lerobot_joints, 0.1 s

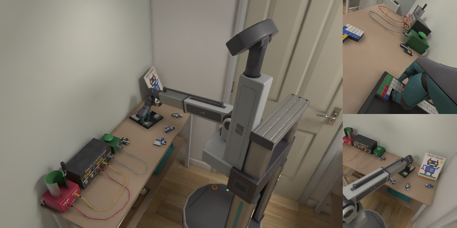R joints -2 79 202 38 -83 -95, 692 133 29, -5 1 -100, -2 100 1, 4, tips 15 31 122, 15 68 123, 7 33 71, -8 29 64, -17 31 57. Torso joints 703. Base. Camera -411 1045 1227, 53 -58 -62, -73 -68 1
{"j1.pos": -1.6, "j2.pos": 79.3, "j3.pos": 201.7, "j4.pos": 38.1, "j5.pos": -83.5, "j6.pos": -94.8, "grip.pos": 5, "thumb_x.pos": 14.7, "thumb_y.pos": 31.1, "thumb_z.pos": 121.9, "index_x.pos": 15.2, "index_y.pos": 67.8, "index_z.pos": 122.8, "middle_x.pos": 6.7, "middle_y.pos": 32.7, "middle_z.pos": 70.6, "ring_x.pos": -7.5, "ring_y.pos": 28.5, "ring_z.pos": 64.2, "little_x.pos": -17.2, "little_y.pos": 31.4, "little_z.pos": 56.7, "t1.pos": 703.1, "forward.pos": 0.0, "left.pos": 0.0, "turn_left.pos": 0.0}

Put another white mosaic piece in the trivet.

{"j1.pos": -1.6, "j2.pos": 79.3, "j3.pos": 202.3, "j4.pos": 38.1, "j5.pos": -83.5, "j6.pos": -94.8, "grip.pos": 4, "thumb_x.pos": 14.6, "thumb_y.pos": 31.7, "thumb_z.pos": 121.5, "index_x.pos": 15.1, "index_y.pos": 67.6, "index_z.pos": 122.6, "middle_x.pos": 6.6, "middle_y.pos": 32.3, "middle_z.pos": 71.2, "ring_x.pos": -7.8, "ring_y.pos": 28.2, "ring_z.pos": 63.3, "little_x.pos": -16.4, "little_y.pos": 30.8, "little_z.pos": 57.7, "t1.pos": 703.1, "forward.pos": 0.1, "left.pos": 0.0, "turn_left.pos": 0.0}
